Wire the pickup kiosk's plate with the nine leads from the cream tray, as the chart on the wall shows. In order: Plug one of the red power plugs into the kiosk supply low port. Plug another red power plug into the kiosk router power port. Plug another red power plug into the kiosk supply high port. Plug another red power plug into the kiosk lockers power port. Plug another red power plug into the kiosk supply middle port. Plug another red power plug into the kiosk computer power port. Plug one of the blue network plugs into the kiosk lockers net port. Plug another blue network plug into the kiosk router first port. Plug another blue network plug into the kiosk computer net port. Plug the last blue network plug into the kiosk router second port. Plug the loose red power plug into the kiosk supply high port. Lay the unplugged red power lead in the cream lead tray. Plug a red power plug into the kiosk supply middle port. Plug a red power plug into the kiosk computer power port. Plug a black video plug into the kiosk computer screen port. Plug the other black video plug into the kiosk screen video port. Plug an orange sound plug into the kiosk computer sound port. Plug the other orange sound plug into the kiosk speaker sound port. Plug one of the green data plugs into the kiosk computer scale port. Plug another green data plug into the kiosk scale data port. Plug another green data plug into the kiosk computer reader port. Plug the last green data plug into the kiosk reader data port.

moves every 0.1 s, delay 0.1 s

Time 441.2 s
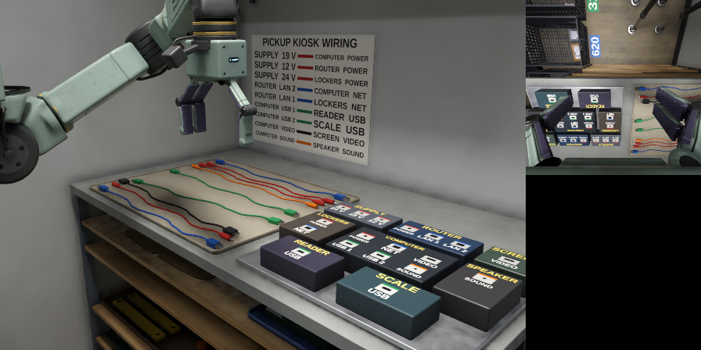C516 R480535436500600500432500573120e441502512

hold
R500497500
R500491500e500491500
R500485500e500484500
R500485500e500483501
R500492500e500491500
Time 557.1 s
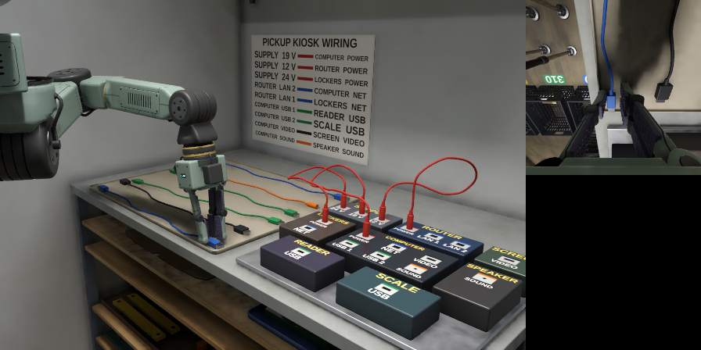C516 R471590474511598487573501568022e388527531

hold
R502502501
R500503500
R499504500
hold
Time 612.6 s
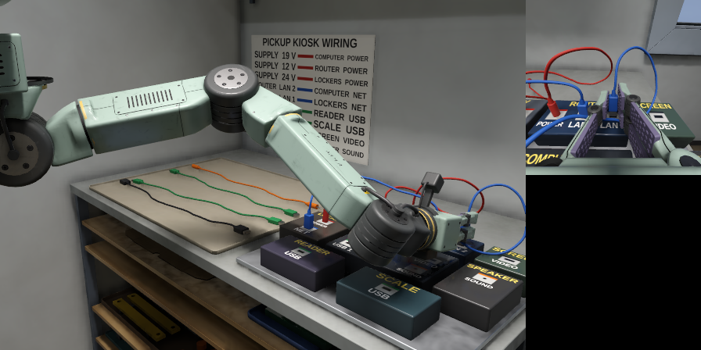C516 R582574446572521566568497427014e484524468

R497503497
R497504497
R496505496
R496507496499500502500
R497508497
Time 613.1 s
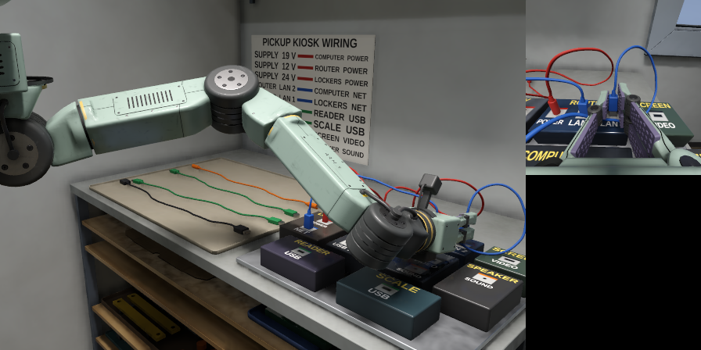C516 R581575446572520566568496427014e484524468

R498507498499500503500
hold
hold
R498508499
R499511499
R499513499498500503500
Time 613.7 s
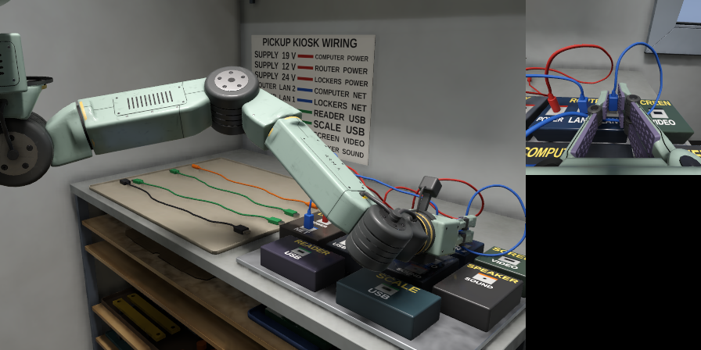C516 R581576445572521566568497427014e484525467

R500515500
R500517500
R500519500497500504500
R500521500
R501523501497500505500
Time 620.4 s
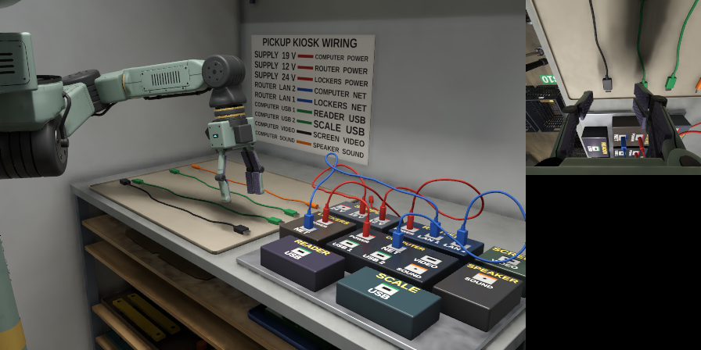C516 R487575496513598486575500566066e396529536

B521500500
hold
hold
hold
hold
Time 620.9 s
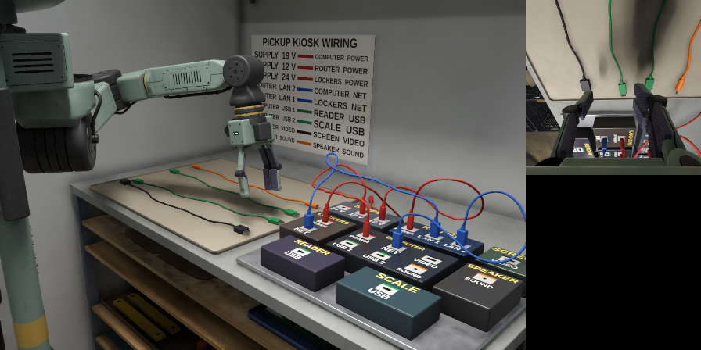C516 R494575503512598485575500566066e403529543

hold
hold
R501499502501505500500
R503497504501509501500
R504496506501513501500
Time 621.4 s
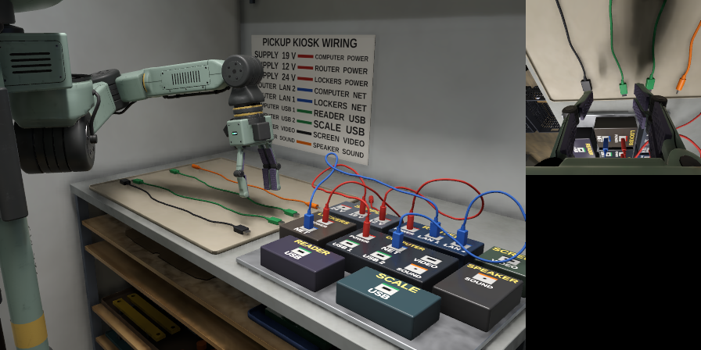C516 R494575503512598486577500564066e403529543

R504495507502516501500
R504495508502518501500
R505495508502518501500
R505495508503519501500
R505495508503519501500
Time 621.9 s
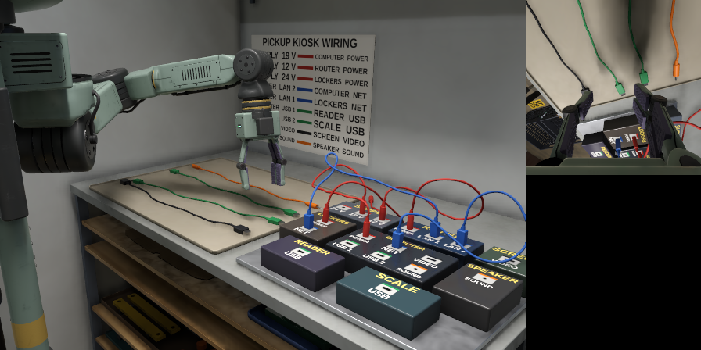C516 R497573507506599486592500539066e408528543

R505495509503519501500
R505495509503519501500
R505495509503519500500
R506495508502519500500e507494499
R507497508501519500500e506488498
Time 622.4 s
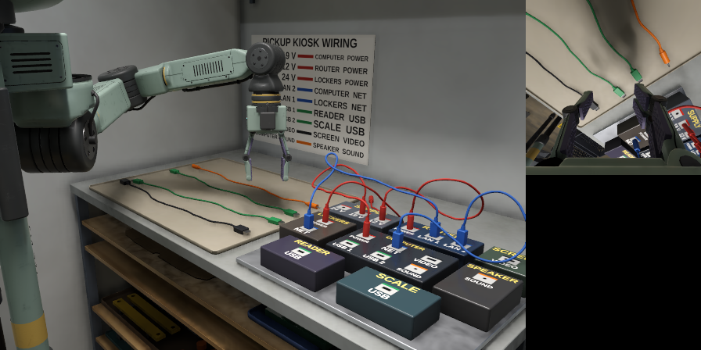C516 R499570512500599490600500504066e414527543

R509498509501519500500e508490498
R510499509501519499500
R511499509501519499500
R510499509501519500500e509490497
R510499509501519500500e509486496
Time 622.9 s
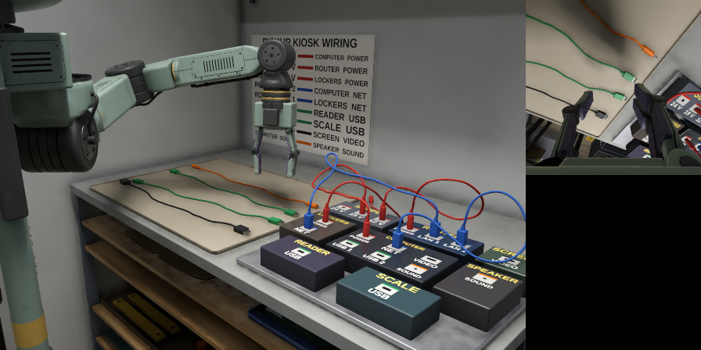C516 R504569516498600492595500469066e419524542

R510499509500519500500e510492497
R511500510500519500500e511502499
R511500509500519500500e511503499
R510500509501519499500e510494497
R511500509501519499500e507488496
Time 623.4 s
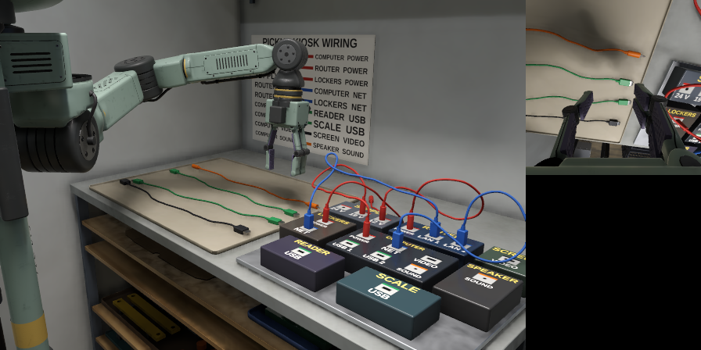C516 R509569521494600493579500438066e425521541

R511499509500519499500e510491496
R510499509500519500500e512498497
R510500509500519500500e511503498
R510500509501519500500
R511499509501519499500
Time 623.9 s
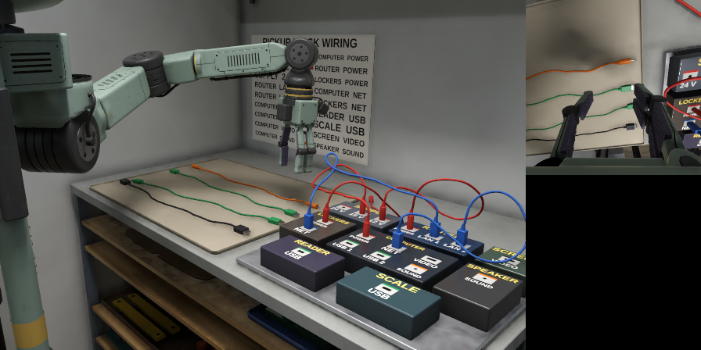C516 R515568526493600495552500415066e430519539

R511499509500519499500
R511500509500518500500
R511500510501519500500
R511500509501520499500e510494496
R510499509500519499500e507488495
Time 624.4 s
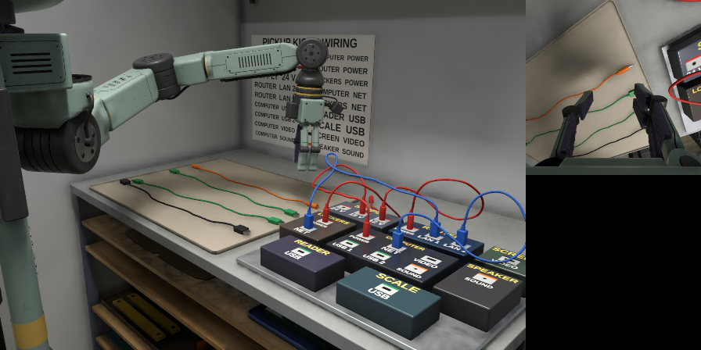C516 R521568531492600498520500402066e436520538

R510499509500519500500
R511500508500519500500
R512501507500519499500
R512501506500519499500
R512501504501519500500
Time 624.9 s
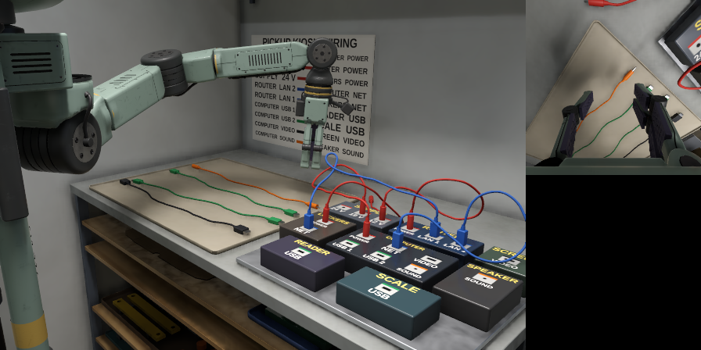C516 R526568536493600501484499401066e441518535

R513502503501519500500
R514503501500519500500
R514504502500519500500
R513504501500517500500
R508502500500511499500
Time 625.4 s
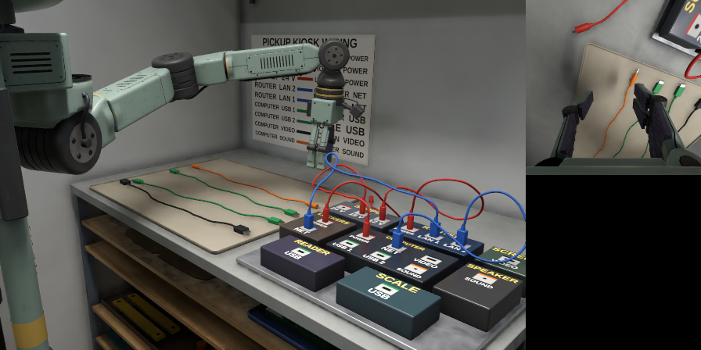C516 R533569537493600503451500413066e448519533

R503500500
hold
hold
R506502500500508500500
R512503501500516500500
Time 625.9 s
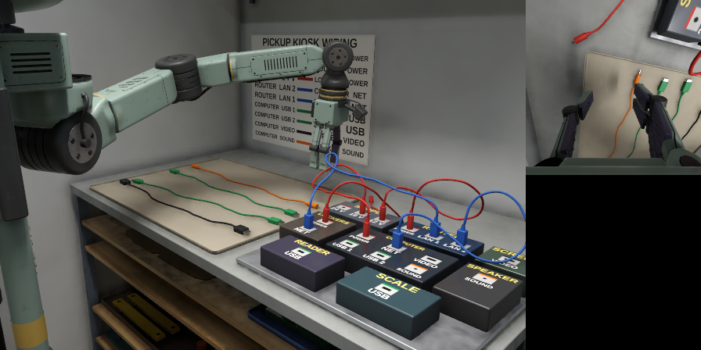C516 R535570537494600504442500418066e449520532

R514504501500519500500
R514503501500519500500
R514503501501519500500
R515503500501519500500
R515504500500519500500
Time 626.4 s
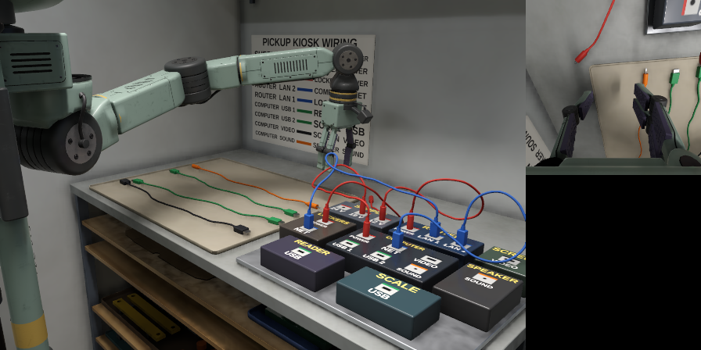C516 R542571538496600506419500441066e455521529

R514504501500519500500
R514504501500519500500
R514504501500520499500
R515504500500519499500
R516504500500519500500
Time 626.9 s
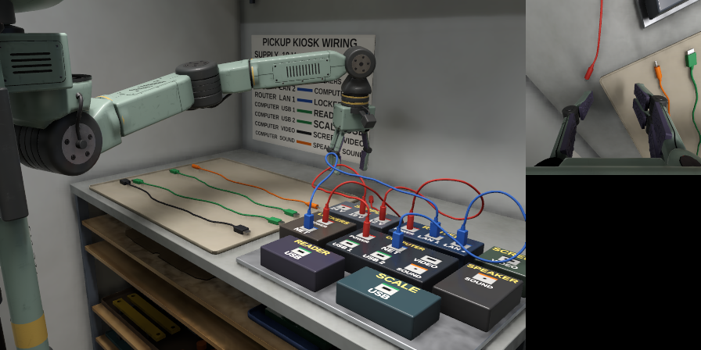C516 R550573538498600506404500473066e462523526

R518504499500519500500
R518504500501519500500
R518505500501518499500
R518505499500517499500
R516504499500515500500
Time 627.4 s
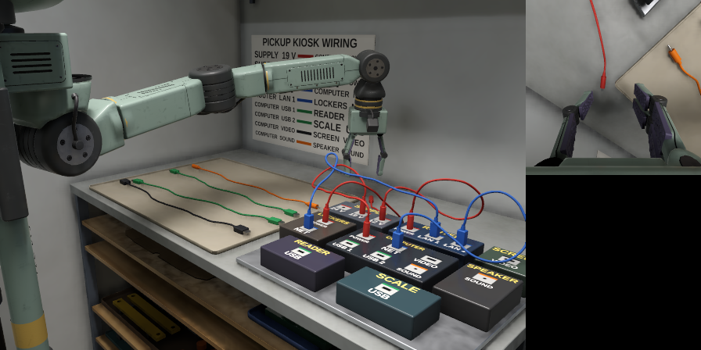C516 R559576538500600507400500507066e470525519

R512503499500512500500
R507502500
R502500500501502499500
hold
hold
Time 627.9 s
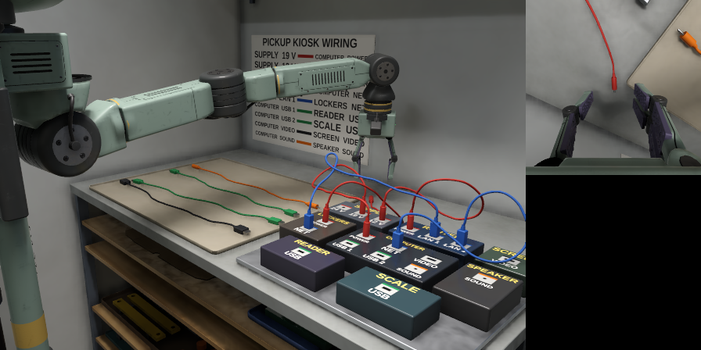C516 R564577538502600507403500524066e476526514

hold
Re501494499
Re501488497
R500500500e501484496
Re501484496
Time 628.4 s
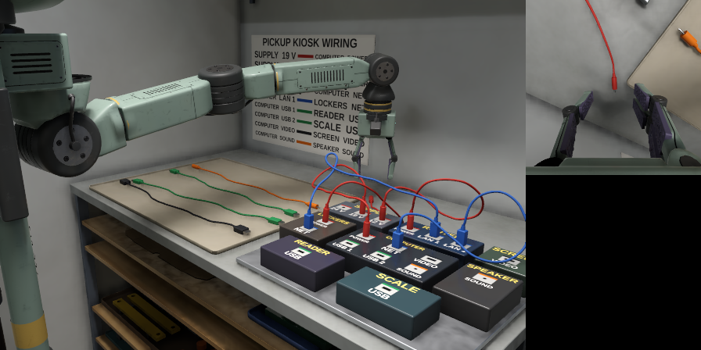C516 R564577538502600507403500525066e475524514

Re501485496
Re501487495
Re502487494
Re502488493
hold
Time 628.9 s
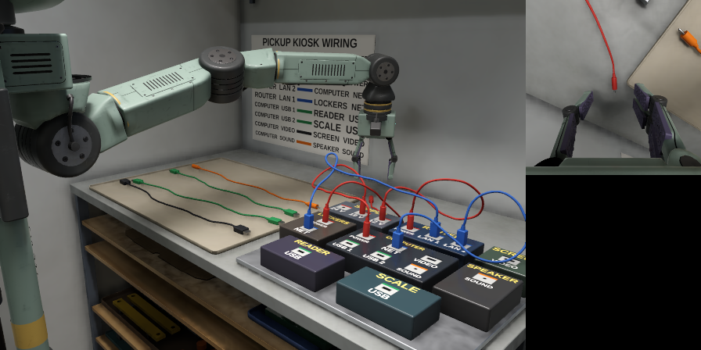C516 R564577538502600507403500524066e475516512

hold
hold
R499506500500499500487
R499512498500498500467e500500502
R498518496500497501500e499501502
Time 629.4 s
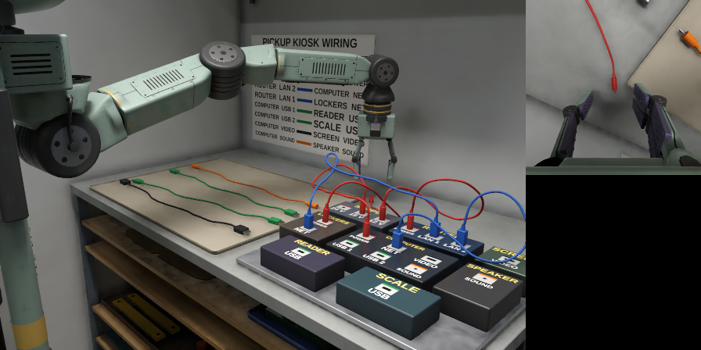C516 R564579538502600507403500524062e475515511

R498519495500497500462e499502504
R498519497499497500500
R499516498499498500500
R500512498500499500500
R500510499
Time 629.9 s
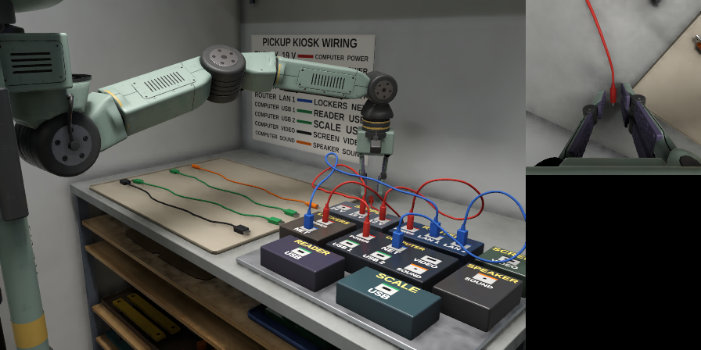C516 R563588536501600506402500519021e475516512

R500508500
R500508500
R500507500
R500505500
R500503500
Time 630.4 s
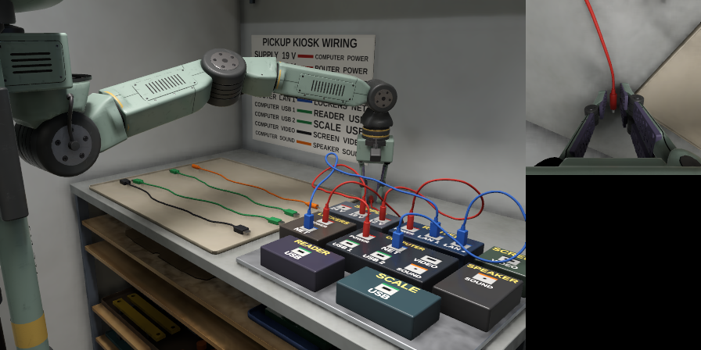C516 R563592536501600507402500519021e475518513

hold
hold
R500500500500500500486
hold
hold
hold
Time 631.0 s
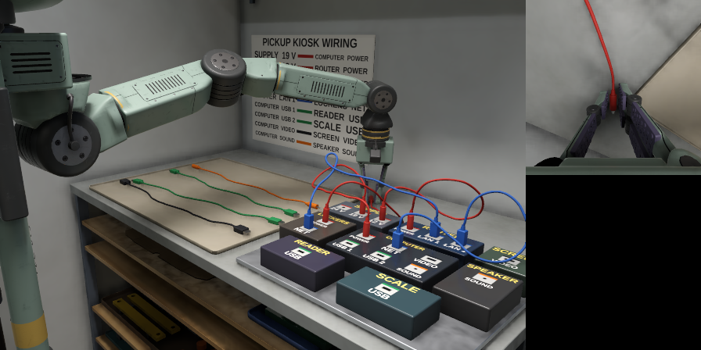C516 R563592536501600507402500519013e475519513

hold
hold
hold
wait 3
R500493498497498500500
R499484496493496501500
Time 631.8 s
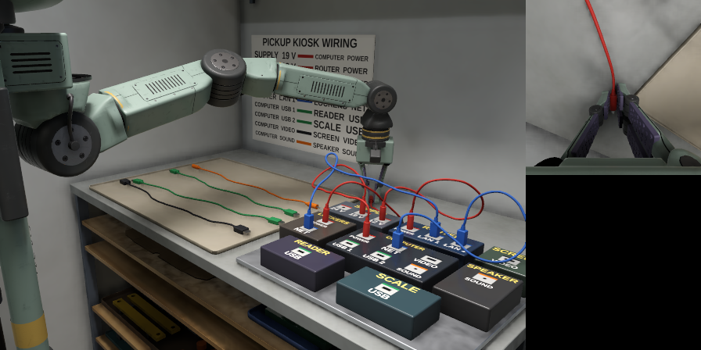C516 R563592536501600507402500519011e475519513

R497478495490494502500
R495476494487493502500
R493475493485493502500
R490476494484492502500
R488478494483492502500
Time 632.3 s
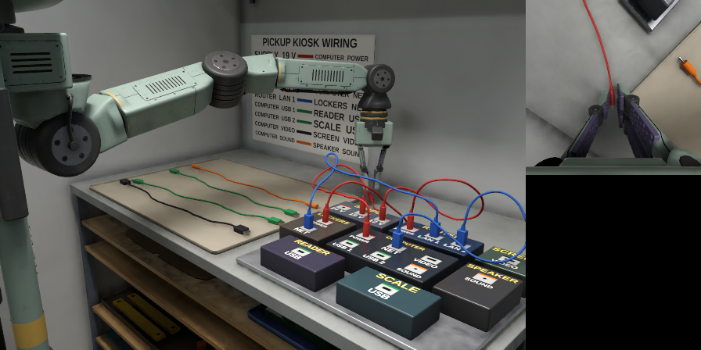C516 R561582533499599488400500508012e476519512

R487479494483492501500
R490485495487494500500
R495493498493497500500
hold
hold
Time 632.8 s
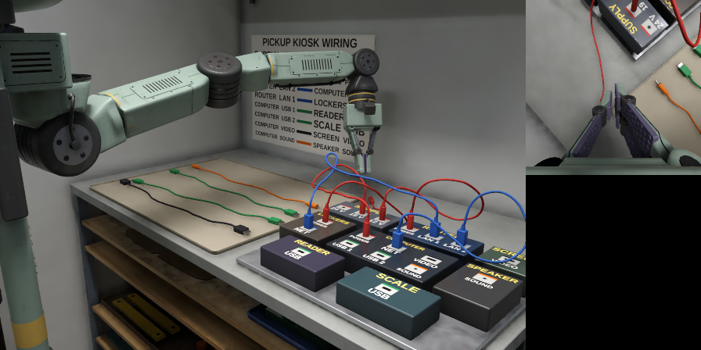C516 R556572531501593464400500497004e474520515

hold
R502501501504501500510
R504503503507502500523
R506504503510503500500
R507505504513503500536
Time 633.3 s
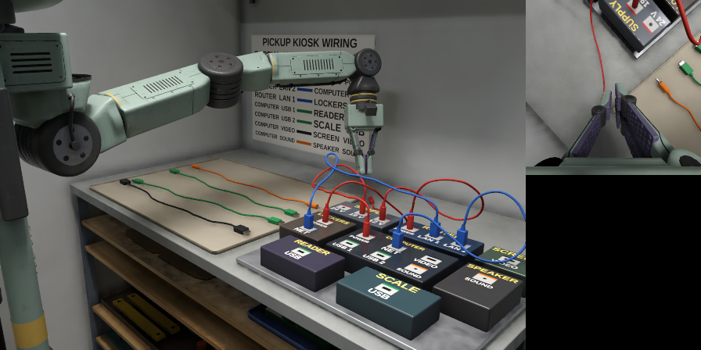C516 R557573531501595469400500498008e474520514

R507504505515504500500
R508504506515504499533
R508505505514504499500
R507504505514503499525
R507503504512503499500
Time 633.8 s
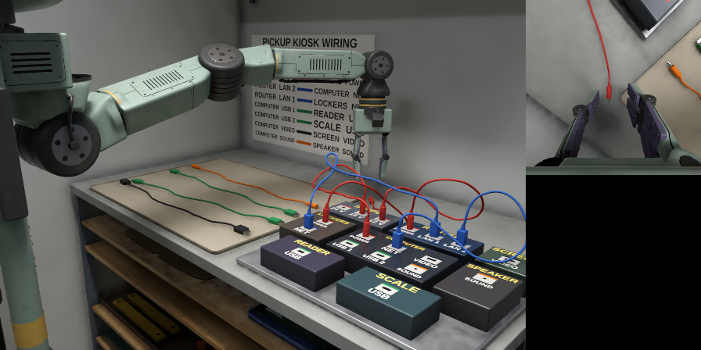C516 R561576534500600493400500505051e475515512

R505503503509503499500
R503502501505502499500
hold
hold
hold
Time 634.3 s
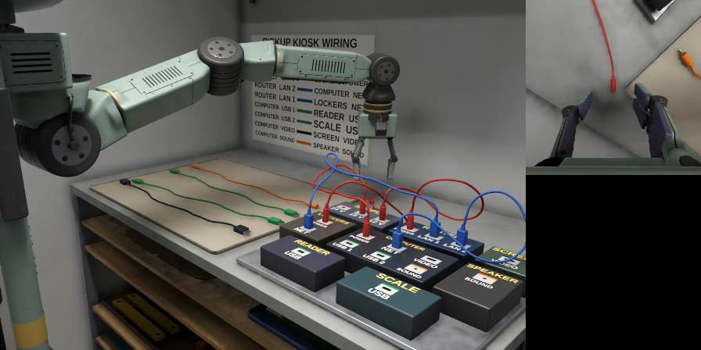C516 R563577535501600507400500509066e475512511

R500507500500499500486
R500513499501499501467
R501519498
R501519497500500500462
R500519498
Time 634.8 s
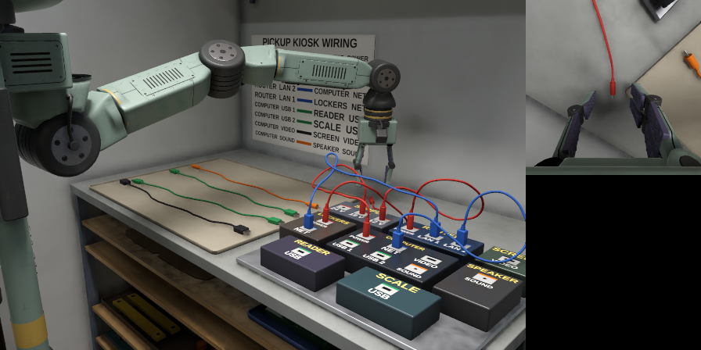C516 R563582535500600507400499508052e475514511

R500516499
R500513499
R500509500
R500508500
R500508500
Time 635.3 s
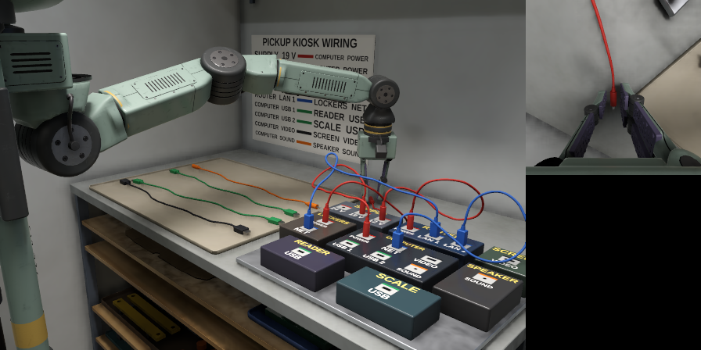C516 R563590534500600507400500508022e475518512

R500508500500499500500
R500506500
R500503500500500500500
R500502500
hold
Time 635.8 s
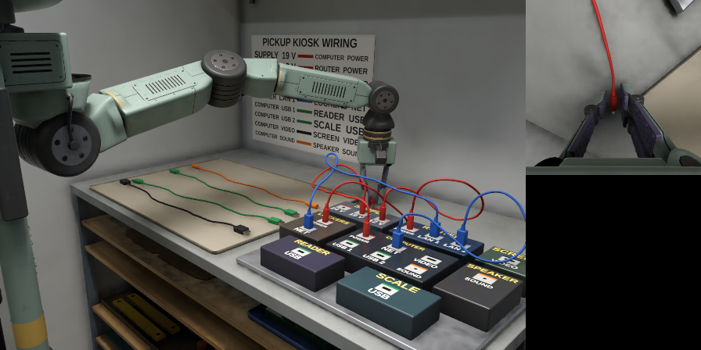C516 R563592534500600507400500507022e475519513

R500502500500500500478
hold
hold
hold
hold
hold
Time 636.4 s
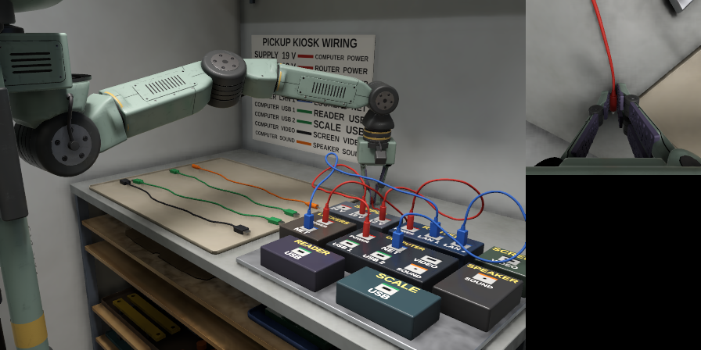C516 R563593534500600507400499507012e475519513

hold
hold
hold
hold
R501494498498499500500
R500487497495497500500
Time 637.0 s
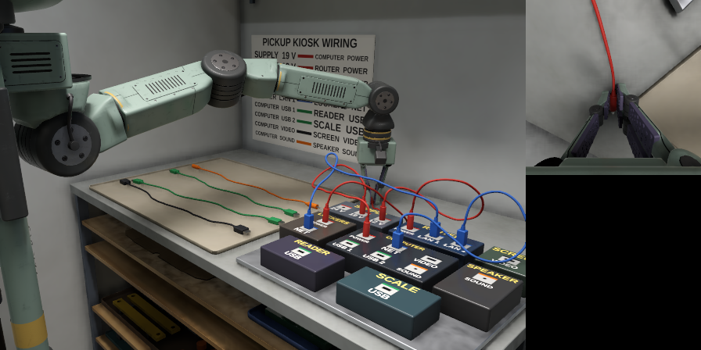C516 R563593534500600507400499507011e475519513

R499480496492496500500
R497477495490495500500
R495476495488494501500
R492477495486494501500
R490479495484493500500
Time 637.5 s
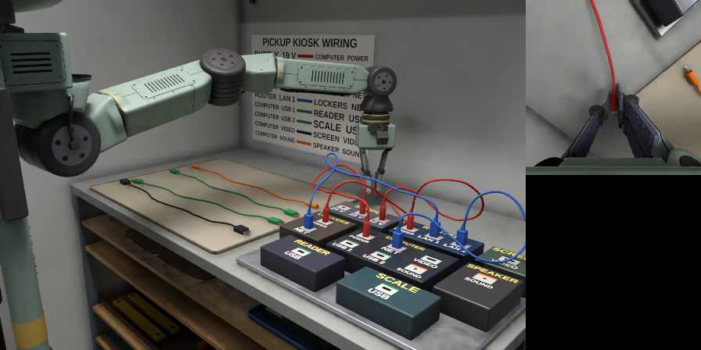C516 R562583532500600492400500499011e475518513

R488480496483493499500
R487480496482493499500
R487480496482493498500
R487480494482493498500
R487480493483493498500e479497516
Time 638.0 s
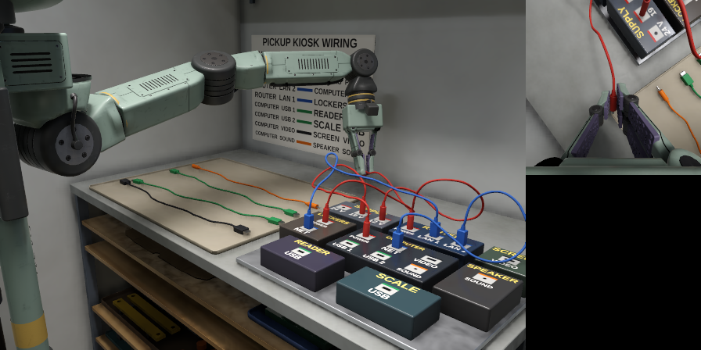C516 R556572529505593462401500486011e469519519

R488481490483491497500
R489481488483490496500
R489481485484490496500
R489481483485490495500
R489480482485489495500
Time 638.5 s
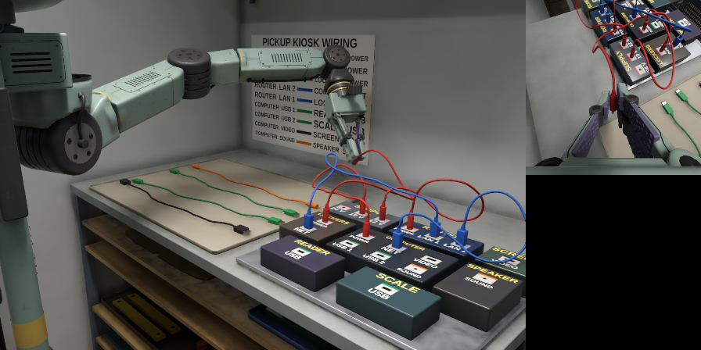C516 R550561524519577439404500471011e454517529

R488480482485488494500
R488483481485489494500
R488486480486489493500e456503514
R489490477487488493500
R488493475487488492500
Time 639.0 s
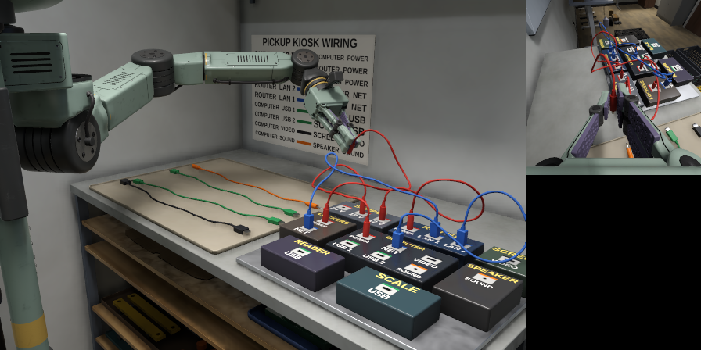C516 R544552513540556428413500452011e431517538

R488496473488488492500
R488499474489489492500
R490500476491491493500
R492500482493492494500
R495500490
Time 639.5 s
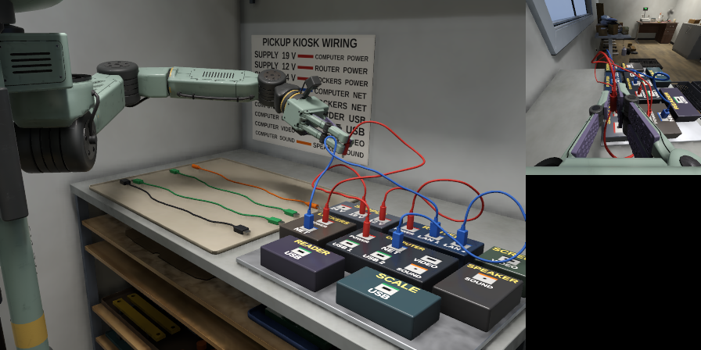C516 R538550500561535429424500435011e410525542

R498501496498499499500
R500501499
hold
hold
hold
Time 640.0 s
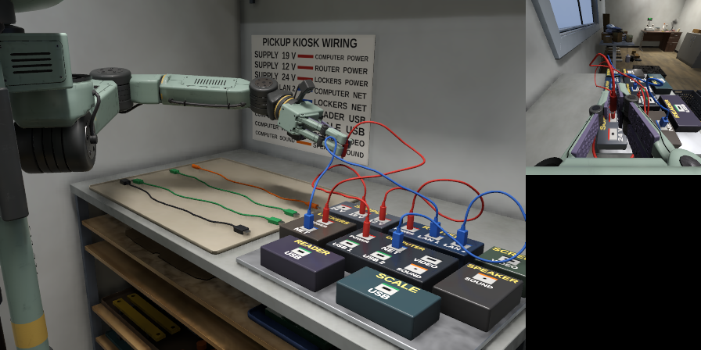C516 R537550497565530430427499432011e407527543

hold
R500501500
R498506500500500499500
R497514500
R496520500498500498500
R496523500498500498500
R497524499498500498500e495520501
